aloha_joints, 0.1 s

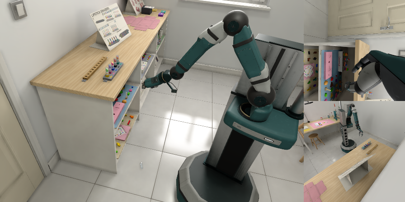R joints 84 29 121 -24 -55, 104 -572 829, -44 -49 -75, 74 -68 0, 18, tips 15 23 124, 16 70 125, 6 44 74. Torso joints 527. Base. Camera 970 -35 1526, -68 -39 -62, -54 84 6
[1.461, 0.514, 2.119, -0.420, -0.968, 0.19, 0.015, 0.023, 0.124, 0.016, 0.070, 0.125, 0.006, 0.044, 0.074, 0.527, 0.000, 0.000, 0.000]

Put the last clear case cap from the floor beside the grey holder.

[1.460, 0.501, 2.121, -0.409, -0.968, 0.20, 0.016, 0.023, 0.124, 0.016, 0.070, 0.125, 0.006, 0.044, 0.075, 0.501, 0.000, 0.000, 0.000]
